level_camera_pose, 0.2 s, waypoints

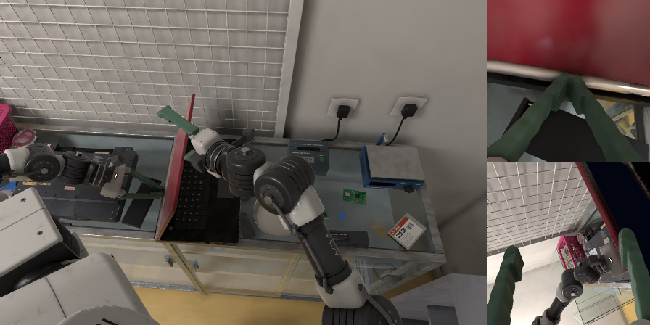R -165 590 453, -66 39 65, 30 92 -25, 124. L -279 866 439, 82 58 -2, -2 0 -100, 0. Camera 1850, -1 85 53, 100 1 0
R459648363434539565530592475124 L430716360582558498498500400000

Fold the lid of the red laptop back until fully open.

R452646363432533565523594477124 L433717360582557498497500400000
